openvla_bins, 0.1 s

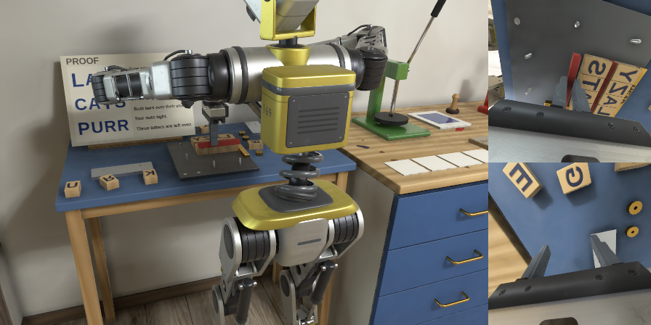R 140 -175 1414, -1 91 40, -97 9 -23, 74. L -95 -69 1197, -2 91 41, -32 -39 86, 11. Base. Camera 490, 1 -91 -41

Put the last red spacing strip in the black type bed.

128 128 128 128 128 128 171 128 131 129 128 128 128 2 128 128 128
